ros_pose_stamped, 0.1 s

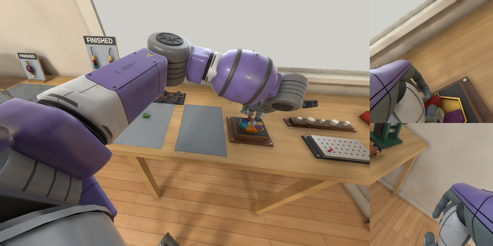R 505 -506 166, 0 0 -100, 56 -83 0, 16, tips 17 25 107, 17 69 108, 6 43 74, -10 40 66. L 608 81 41, 4 -2 -100, -77 -63 -1, 6, tips 18 -32 107, 18 -61 108, 6 -45 63, -10 -43 56. Base. Head 40 46. Camera 160 52 393, 54 45 -71, 64 -77 0
right_pose: {position: {x: 0.5054, y: -0.5064, z: 0.1663}, orientation: {x: 0.957, y: 0.291, z: 0.001, w: 0.001}}
right_gripper: {position: 0.0162}
right_thumb: {thumb_x: 0.0169, thumb_y: 0.0250, thumb_z: 0.1068}
right_index: {index_x: 0.0169, index_y: 0.0692, index_z: 0.1082}
right_middle: {middle_x: 0.0062, middle_y: 0.0432, middle_z: 0.0742}
right_ring: {ring_x: -0.0098, ring_y: 0.0403, ring_z: 0.0655}
left_pose: {position: {x: 0.6079, y: 0.0812, z: 0.0406}, orientation: {x: 0.903, y: -0.429, z: 0.023, w: 0.003}}
left_gripper: {position: 0.0064}
left_thumb: {thumb_x: 0.0178, thumb_y: -0.0316, thumb_z: 0.1065}
left_index: {index_x: 0.0179, index_y: -0.0608, index_z: 0.1083}
left_middle: {middle_x: 0.0063, middle_y: -0.0450, middle_z: 0.0627}
left_ring: {ring_x: -0.0099, ring_y: -0.0428, ring_z: 0.0558}
base: {forward: 0.0000, left: 0.0000, turn_left: 0.000}
head: {pan: 0.697, tilt: 0.795}

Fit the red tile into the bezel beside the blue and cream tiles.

right_gripper: {position: 0.0166}
right_thumb: {thumb_x: 0.0164, thumb_y: 0.0250, thumb_z: 0.1068}
right_index: {index_x: 0.0166, index_y: 0.0692, index_z: 0.1081}
right_middle: {middle_x: 0.0062, middle_y: 0.0433, middle_z: 0.0743}
right_ring: {ring_x: -0.0098, ring_y: 0.0403, ring_z: 0.0656}
left_pose: {position: {x: 0.6086, y: 0.0811, z: 0.0401}, orientation: {x: 0.903, y: -0.429, z: 0.023, w: 0.003}}
left_gripper: {position: 0.0026}
left_thumb: {thumb_x: 0.0178, thumb_y: -0.0326, thumb_z: 0.1060}
left_index: {index_x: 0.0179, index_y: -0.0583, index_z: 0.1078}
left_middle: {middle_x: 0.0063, middle_y: -0.0451, middle_z: 0.0627}
left_ring: {ring_x: -0.0098, ring_y: -0.0429, ring_z: 0.0557}
